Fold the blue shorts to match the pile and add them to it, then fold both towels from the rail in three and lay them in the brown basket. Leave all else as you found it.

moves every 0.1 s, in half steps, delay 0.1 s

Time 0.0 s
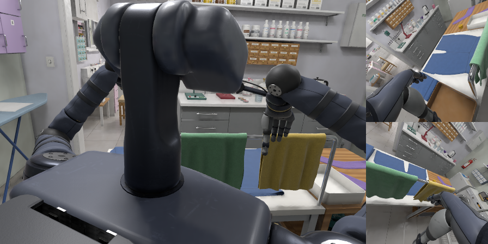C519 R564572402500600500545500589096t515488623i521606624m504606625r487607622l472604602e611558336 L465571454500600500455500411096t515512623i521394624m504394625r487393622l472396602e402581415

hold
R500496500 L500496500
R500488500e500488500 L500488500e500488500
R500478500e500478500 L500478500e498478499
R501468498e500468500 L501468498e500468500
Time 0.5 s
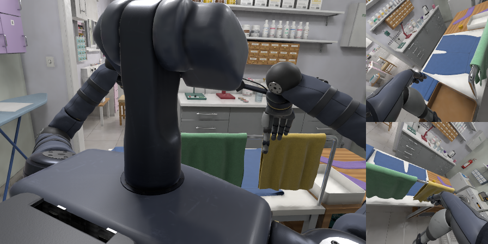C519 R564570402500600500545500589096t515488623i521606624m504606625r487607622l472604602e611557336 L465569454500600500455500411096t515512623i521394624m504394625r487393622l472396602e402580415

R501458498e500460500 L501458498e502460501
R500450500e499452502 L500448500e503452503
R498446499e498450501 L500446500e503450503
R498456499e500458500 L500456500e502458501
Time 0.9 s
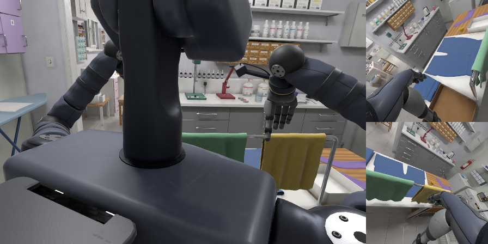C519 R564560402500600500545500589096t515488623i521606624m504606625r487607622l472604602e611548336 L465559454500600500455500411096t515512623i521394624m504394625r487393622l472396602e402572415

R500462500e500462500 L498462499e500462500
R502464501e501464498 L500464500e500464500
R501468498e501468498 L500468500e500468500
R501470498e500470500 L501470498e500470500
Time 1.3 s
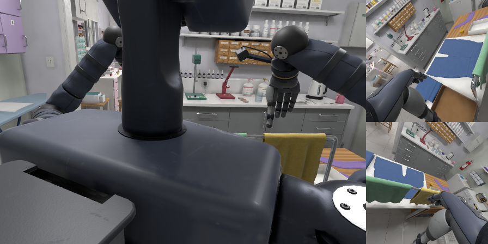C519 R564552402500600500545500589096t515488623i521606624m504606625r487607622l472604602e611539336 L465552454500600500455500411096t515512623i521394624m504394625r487393622l472396602e403563415

R500468500e500468500 L501468498e500468500
R500468500e500468500 L500468500e500468500
R500468500e500468500 L500466500e500468500
R500468500e500468500 L500468500e500468500
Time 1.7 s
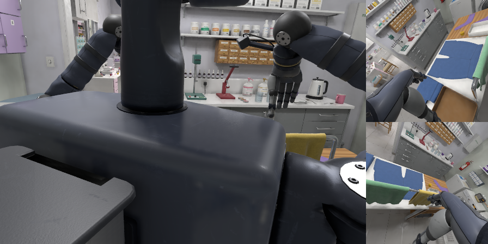C519 R564544402500600500545500589096t515488623i521606624m504606625r487607622l472604602e611532336 L465544454500600500455500411096t515512623i521394624m504394625r487393622l472396602e403556415

R500468500e500468500 L500468500e500468500
R500470500e500470500 L500470500e501470498
R500466500e500466500 L500466500e501466498
R501460498e500460500 L500460500e500460500
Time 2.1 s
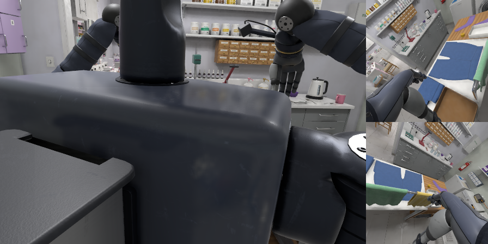C519 R564537402500600500545500589096t515488623i521606624m504606625r487607622l472604602e611525336 L465537454500600500455500411096t515512623i521394624m504394625r487393622l472396602e403549415

R501458498e500458500 L501458498e500458500
R500458500e500458500 L501458498e498458499
R500460500e500460500 L500460500e498460499
R498462499e500462500 L500462500e500462500
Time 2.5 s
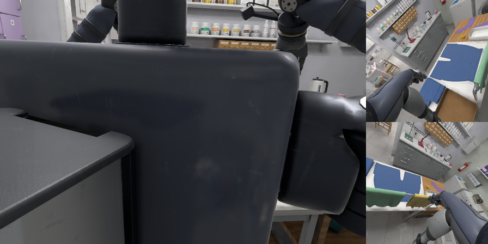C519 R564528402500600500545500589096t515488623i521606624m504606625r487607622l472604602e611516336 L465528454500600500455500411096t515512623i521394624m504394625r487393622l472396602e403540415

R498466499e500466500 L500466500e498466499
R500476500e502472499 L500476500e495472496
R500488500e502482499 L498486499e495482496
R501496498
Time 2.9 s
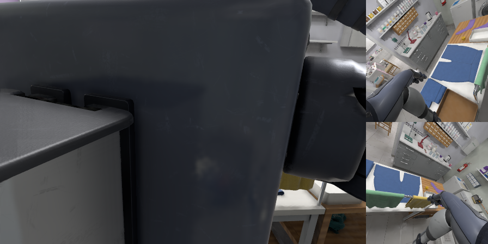C519 R564522402500600500545500589096t515488623i521606624m504606625r487607622l472604602e611509336 L465521454500600500455500411096t515512623i521394624m504394625r487393622l472396602e402532415

hold
hold
hold
hold
L510506495502500499500e491496495
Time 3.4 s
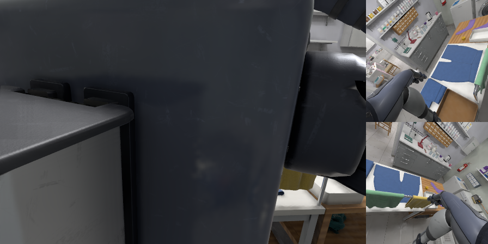C519 R564522402500600500545500589096t515488623i521606624m504606625r487607622l472604602e611508336 L465521454500600500455500411096t515512623i521394624m504394625r487393622l472396602e402531415

L520514489507500498500e477492487
R500500500 L528524483510500495500e473494484
L538532478512500493500e475500485
L543536475514500494500
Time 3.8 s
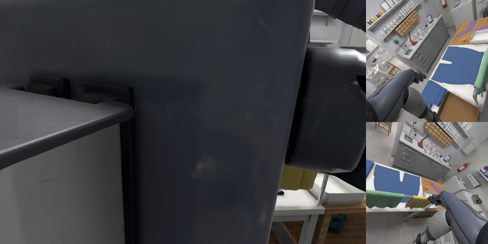C519 R564522402500600500545500589096t515488623i521606624m504606625r487607622l472604602e612508336 L468524452502600505455505411096t515512623i521394624m504394625r487393622l472396602e398530412

L545536475515500492500
L546536478513500491500
L544536477513500491500
L545538475515500492500
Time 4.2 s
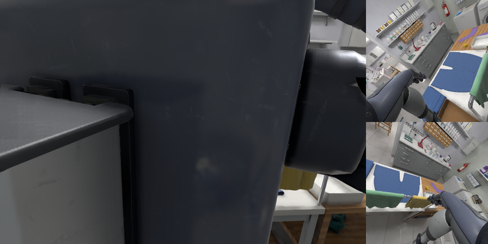C519 R564522402500600500545500589096t515488623i521606624m504606625r487607622l472604602e612508336 L478532447508599515456517412096t515512623i521394624m504394625r487393622l472396602e397534411

L545536475514500494500
L545536475514502494500
L545536475515502492500
L545538475515500492500
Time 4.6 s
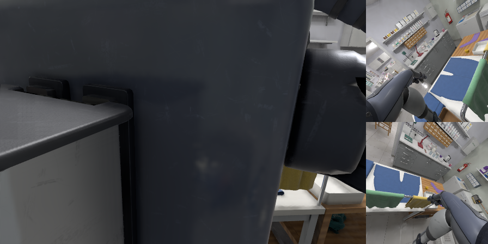C519 R564522402500600500545500589096t515488623i521606624m504606625r487607622l472604602e612508336 L488540442513596526457529415096t515512623i521394624m504394625r487393622l472396602e400540412

L542538477514500494500
L542536477514500494500
L542534477512500493500
L532528482510500495500
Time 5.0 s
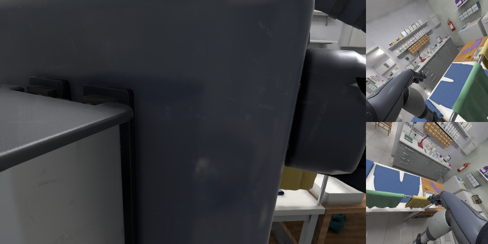C519 R564522402500600500545500589096t515488623i521606624m504606625r487607622l472604602e612508336 L498548437518591537459541419096t515512623i521394624m504394625r487393622l472396602e406548412

L522520488507500496500
L512510493
hold
hold
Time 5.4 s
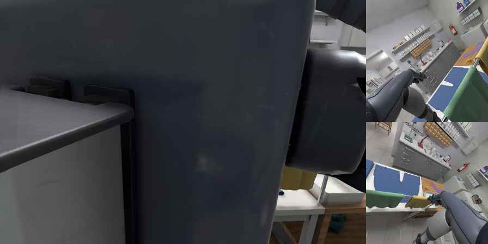C519 R564522402500600500545500589096t515488623i521606624m504606625r487607622l472604602e612508336 L503553435521588542460547421096t515512623i521394624m504394625r487393622l472396602e410553412

hold
Le501510498
Le514540487
L500500500502500501500e528566477
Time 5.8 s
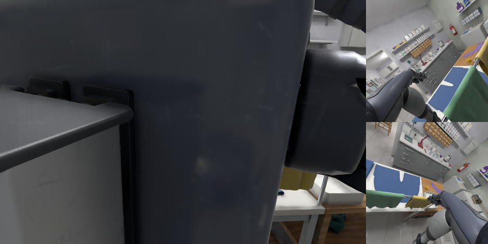C519 R564522402500600500545500589096t515488623i521606624m504606625r487607622l472604602e612508336 L503553435521588541460547421096t515512623i521394624m504394625r487393622l472396602e411554412

Le537574471
Le543574467
L501500498500500500500e548572462
Le555568460
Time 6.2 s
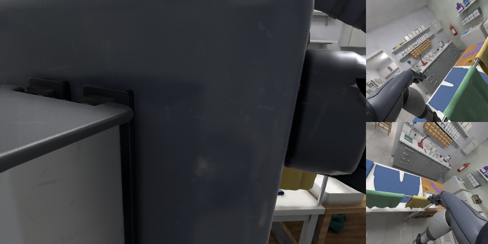C519 R564521402500600500545500589096t515488623i521606624m504606625r487607622l472604602e611508336 L504553435521588542460547421096t515512623i521394624m504394625r487393622l472396602e418569406

L500500500e561566455
Le566560452
Le569554449
Le571548448
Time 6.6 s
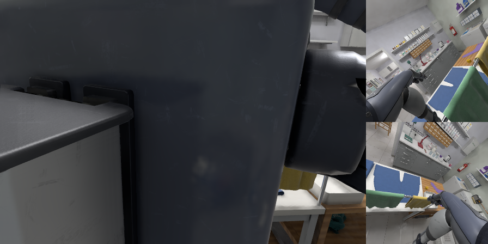C519 R564522402500600500545500589096t515488623i521606624m504606625r487607622l472604602e611508336 L503553435521588542460547421096t515512623i521394624m504394625r487393622l472396602e431583396

Le552530463
hold
hold
hold
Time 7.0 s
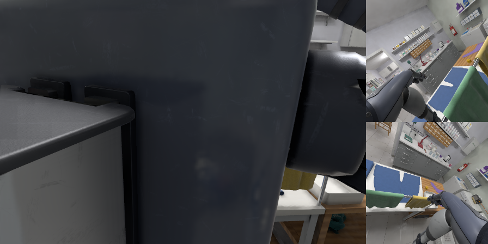C519 R564522402500600500545500589096t515488623i521606624m504606625r487607622l472604602e611508336 L504553434521588542460547421096t515512623i521394624m504394625r487393622l472396602e442590388

B500500501
B500500505
B500500511
B500500518
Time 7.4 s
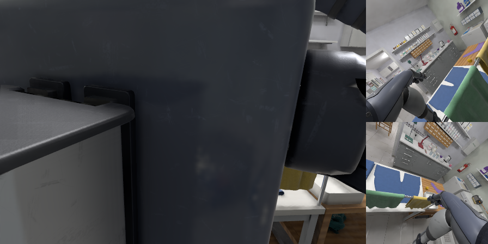C519 R563522402500600500544500590096t515488623i521606624m504606625r487607622l472604602e611508337 L502553435521588542461547421096t515512623i521394624m504394625r487393622l472396602e441590388

B500500524
L496500501 B500500529
R498500501 B500500534
L498500499 B500500539
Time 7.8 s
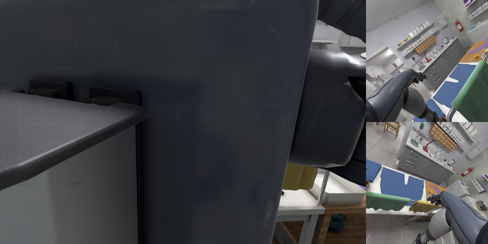C519 R555522408500600500537500593096t515488623i521606624m504606625r487607622l472604602e609508345 L492553436517588544467547418096t515512623i521394624m504394625r487393622l472396602e435590385

R498500499 B500500544
B500500549
B500500554
R498498501 B500500558
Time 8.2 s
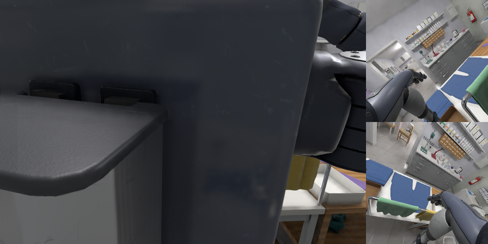C519 R539522417500600500524500597096t515488623i521606624m504606625r487607622l472604602e602508361 L473553435511588546479547414096t515512623i521394624m504394625r487393622l472396602e425590378

L498500499 B500500562
L498500499 B500500566
B500500570
B500500573
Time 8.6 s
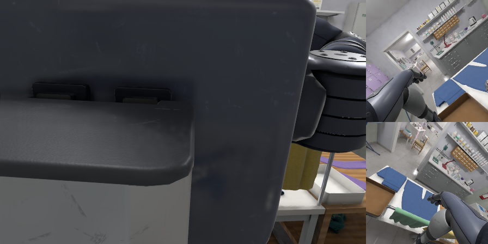C519 R516521426500600500505500600096t515488623i521606624m504606625r487607622l472604602e588508383 L447553431502588547496547412096t515512623i521394624m504394625r487393622l472396602e411590365

B500500576
B500500578
R499500498 L499500498500498500500 B500500580
R499500498 B500500582
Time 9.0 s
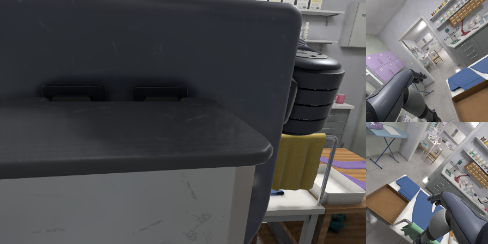C519 R490521430500600500484500599096t515488623i521606624m504606625r487607622l472604602e567508404 L422553421493588546514547413096t515512623i521394624m504394625r487393622l472396602e399590347

B500500584
B500500585
B500500585
B500500585
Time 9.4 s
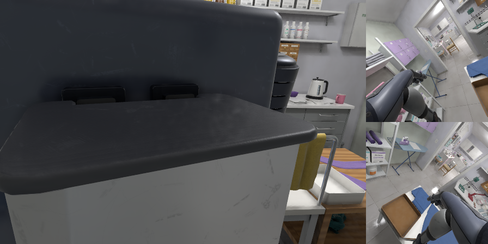C519 R453522426500600500457500590096t515488623i521606624m504606625r487607622l472604602e538508422 L391553398479588542539547421096t515512623i521394624m504394625r487393622l472396602e390590324

B500500585
B500500584
B500500583
B500500581
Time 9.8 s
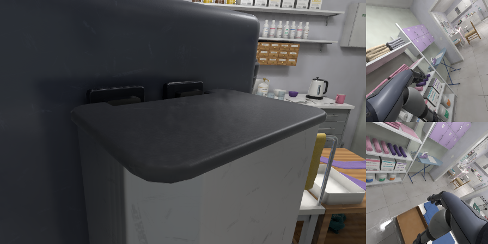C519 R423522414500600500435500576096t515488623i521606624m504606625r487607622l472604602e506508432 L369553371469588535558547433096t515512623i521394624m504394625r487393622l472396602e388590299

B500500580
B500500577
B500500575
B500500571
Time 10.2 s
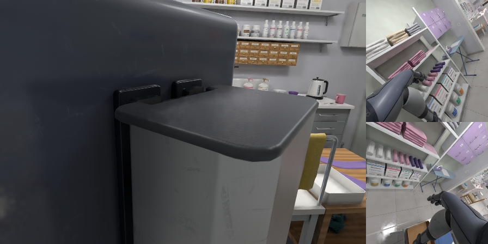C519 R398522396500600500419500558096t515488623i521606624m504606625r487607622l472604602e474508433 L356553341462588527572547449096t515512623i521394624m504394625r487393622l472396602e391590276

B500500568
B500500564
B500500560
B500500556
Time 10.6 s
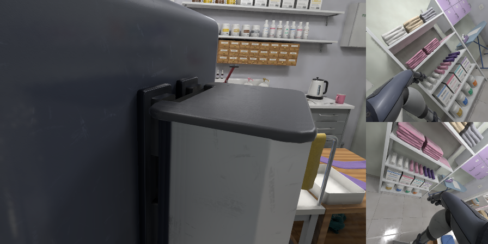C519 R380522376500600500409500541096t515488623i521606624m504606625r487607622l472604602e447508428 L351553314457588519581547465096t515512623i521394624m504394625r487393622l472396602e399590257

B500500552
R501500502 B500500547
L499500502 B500500541
B500500536
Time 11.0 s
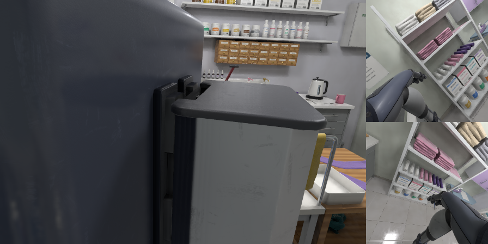C519 R370522359500600500403500526096t515488623i521606624m504606625r487607622l472604602e427508421 L351553294455588512585547478096t515512623i521394624m504394625r487393622l472396602e407590244

L501498502 B500500531
L501498502500502500500 B500500525
B500500520
B500500514
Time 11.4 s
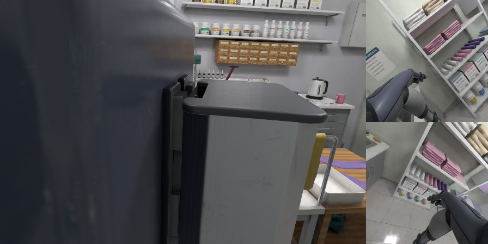C519 R366522349500600500402500518096t515488623i521606624m504606625r487607622l472604602e416508415 L352553282454588508587547484096t515512623i521394624m504394625r487393622l472396602e413590237

R501500502 L499500502 B500500508
B502500503
B510500500
R499500502 B523500499
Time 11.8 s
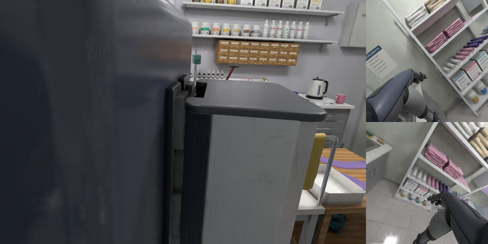C519 R365521347500600500401500515096t515488623i521606624m504606625r487607622l472604602e412508413 L352553279454588507587547486096t515512623i521394624m504394625r487393622l472396602e415590235

B537500500
B548500500
B555500500
B558500500
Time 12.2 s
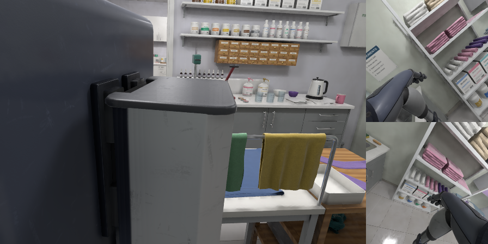C519 R348521350500600500401500515096t515488623i521606624m504606625r487607622l472604602e398508415 L335553282453588507587547486096t515512623i521394624m504394625r487393622l472396602e400590237

B556500500
B550500500
B542500500
B530500500
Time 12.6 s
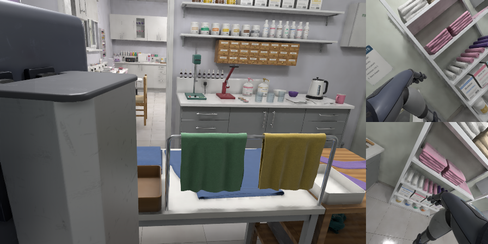C519 R323522353500600500401500515096t515488623i521606624m504606625r487607622l472604602e374508419 L310553286454588507587547486096t515512623i521394624m504394625r487393622l472396602e376590241

B516500500
B506500498
B505500494
B510500488
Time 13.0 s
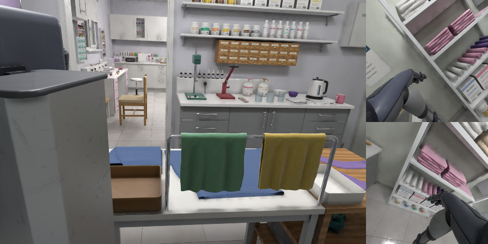C519 R317522354500600500401500516096t515488623i521606624m504606625r487607622l472604602e365508420 L304553287454588507587547486096t515512623i521394624m504394625r487393622l472396602e368590242

B517500482
B524499477
L488506505 B530499471
R494502505 B535499467
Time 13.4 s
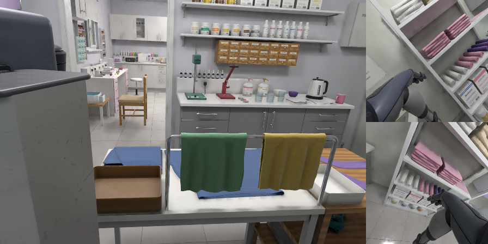C519 R312521363500600500402500522096t515488623i521606624m504606625r487607622l472604602e364508425 L295553297454588510586547481096t515512623i521394624m504394625r487393622l472396602e357590247

B539499462
B544498456
R501500502 B549498451
B553497448
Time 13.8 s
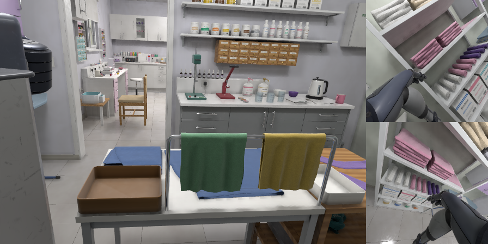C519 R303521382500600500406500534096t515488623i521606624m504606625r487607622l472604602e362508436 L278553318456588516583547470096t515512623i521394624m504394625r487393622l472396602e334590260

B557497444
B561497442
B564496439
L501500502 B566496435
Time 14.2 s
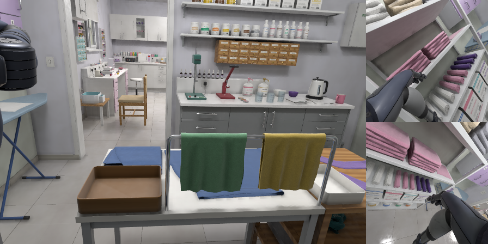C519 R292521410500600500413500549096t515488623i521606624m504606625r487607622l472604602e360508453 L256553352459588523577547456096t515512623i521394624m504394625r487393622l472396602e303590284

B568496435
B569496433
B570495431
L503498503 B571495430
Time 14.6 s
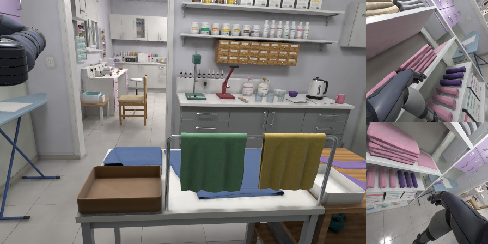C519 R287522446500600500425500566096t515488623i521606624m504606625r487607622l472604602e362508473 L239553396465588531566547441096t515512623i521394624m504394625r487393622l472396602e272590319

B572495431
B571495432
L502500501 B570495433
B569495434
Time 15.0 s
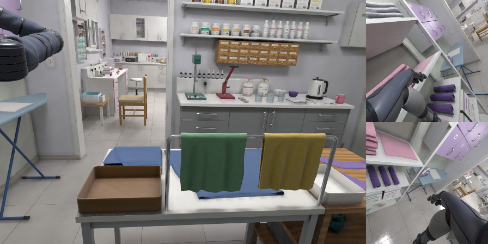C519 R289522483500600500441500581096t515488623i521606624m504606625r487607622l472604602e369508493 L232553445473588538552547429096t515512623i521394624m504394625r487393622l472396602e248590363

B567496436
B564496439
B562496440
B559496443
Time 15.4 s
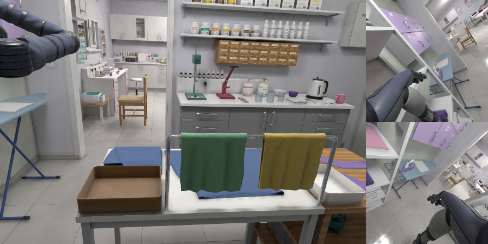C519 R298522516500600500458500591096t515488623i521606624m504606625r487607622l472604602e378508511 L235553490481588543537547420096t515512623i521394624m504394625r487393622l472396602e234590407

B555497447
B550497452
B546497455
B542497460
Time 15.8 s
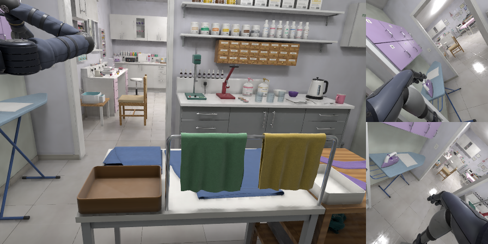C519 R311522542500600500474500597096t515488623i521606624m504606625r487607622l472604602e389508523 L244553526488588545523547415096t515512623i521394624m504394625r487393622l472396602e229590446

R501498496 L501498496 B537498467
B531498473
B526499477
L498498493 B521499484
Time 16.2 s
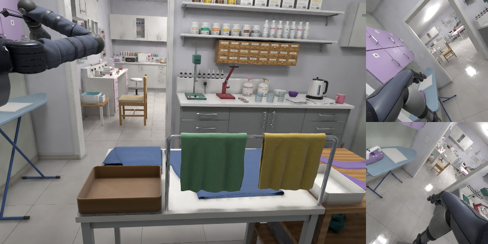C519 R321522556500600500484500599096t515488623i521606624m504606625r487607622l472604602e398508530 L253553547492588546514547413096t515512623i521394624m504394625r487393622l472396602e230590473

R498498493 B515499489
R497498495 L497498495 B508499493
hold
hold
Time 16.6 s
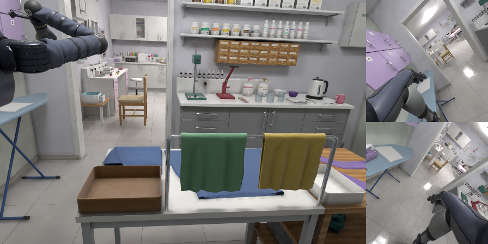C519 R324522563500600500487500599096t515488623i521606624m504606625r487607622l472604602e401508534 L256553556494588546511547412096t515512623i521394624m504394625r487393622l472396602e230590483

hold
hold
hold
hold
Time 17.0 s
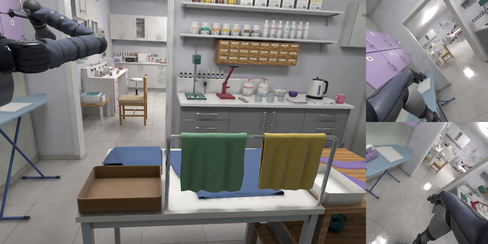C519 R324521562500600500487500599096t515488623i521606624m504606625r487607622l472604602e401508534 L256553555494588547511547412096t515512623i521394624m504394625r487393622l472396602e230590483

hold
hold
B500500500
B502500500
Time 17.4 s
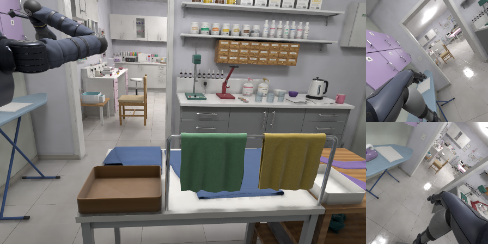C519 R325521562500600500488500599096t515488623i521606624m504606625r487607622l472604602e401508534 L256553555494588547511547412096t515512623i521394624m504394625r487393622l472396602e231590483

B508500500
B517500500
B526500502
B534500505
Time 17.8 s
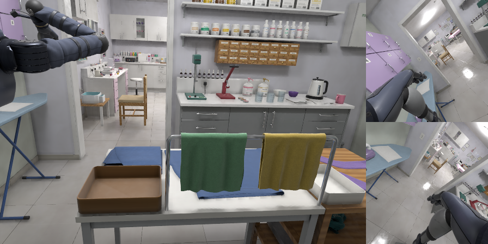C519 R326521565500600501489499599096t515488623i521606624m504606625r487607622l472604602e402508536 L258552560495588547509547412096t515512623i521394624m504394625r487393622l472396602e231590488

B541501505
B547501504
B553501502
B558501500
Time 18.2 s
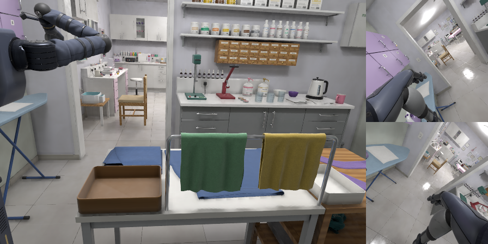C519 R324521585500600500490500599096t515488623i521606624m504606625r487607622l472604602e401508553 L256553580495588547509547412096t515512623i521394624m504394625r487393622l472396602e229590505

B562501499
B565501498
B568501497
B569501495
